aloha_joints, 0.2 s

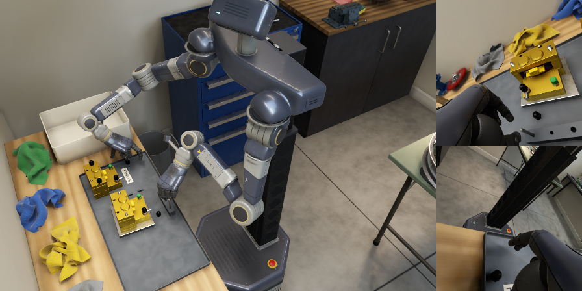R joints 47 61 -87 58 88 -105 -138, 421 -290 50, 0 0 -100, -87 48 0, 96, tips 15 -12 123, 24 106 124, 6 106 126, -10 40 66, -21 39 59. L joints 23 21 -88 113 -20 -109 78, 361 35 114, 5 2 -100, -94 -34 -5, 8, tips 15 -30 124, 15 -63 126, 6 -43 74, -10 -40 66, -21 -39 59. Torso joints 645. Base. Camera 638 915 1272, -34 -62 -71, -88 48 0
[0.401, 0.366, -1.538, 1.975, -0.349, -1.907, 1.362, 0.08, 0.015, -0.030, 0.124, 0.015, -0.063, 0.126, 0.006, -0.043, 0.074, -0.010, -0.040, 0.066, -0.021, -0.039, 0.059, 0.826, 1.060, -1.527, 1.012, 1.537, -1.825, -2.401, 1.00, 0.015, -0.012, 0.123, 0.024, 0.106, 0.124, 0.006, 0.106, 0.126, -0.010, 0.040, 0.066, -0.021, 0.039, 0.059, 0.645, 0.000, 0.000, 0.000]

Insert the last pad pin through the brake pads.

[0.426, 0.353, -1.564, 1.956, -0.360, -1.880, 1.369, 0.08, 0.015, -0.030, 0.125, 0.015, -0.063, 0.126, 0.006, -0.043, 0.074, -0.010, -0.040, 0.065, -0.021, -0.039, 0.059, 0.826, 1.060, -1.527, 1.013, 1.537, -1.825, -2.401, 1.00, 0.015, -0.012, 0.123, 0.024, 0.105, 0.124, 0.006, 0.106, 0.125, -0.010, 0.040, 0.066, -0.021, 0.039, 0.059, 0.645, 0.000, 0.000, 0.000]
